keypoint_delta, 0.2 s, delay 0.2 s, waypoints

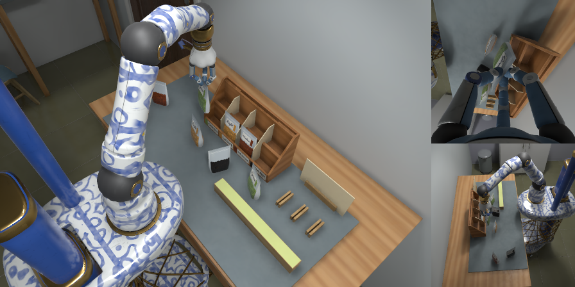R -45 786 885, 0 100 0, 92 0 40, 0, tips 0 -8 147, 6 5 146, -6 5 146. Base. Camera 1078, 0 79 61, 100 0 0

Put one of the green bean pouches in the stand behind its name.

R540513527503501495497501504t500512493i487490491m513492491 B500500500
